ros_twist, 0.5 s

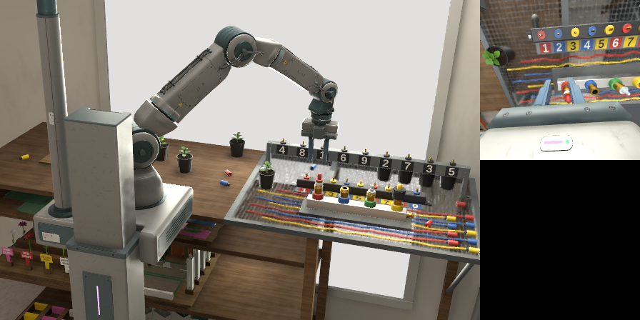R 459 -451 157, -1 -1 -100, 2 -100 1, 34. Base. Camera -1425 -669 962, 89 22 -40, 26 -97 3

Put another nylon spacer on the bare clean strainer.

twist: {linear: {x: 0.080, y: 0.224, z: 0.001}, angular: {x: 0.00, y: 0.00, z: 0.00}}
gripper: {position: 0.034}
cmd_vel: {linear: {x: 0.000, y: 0.000}, angular: {z: 0.000}}
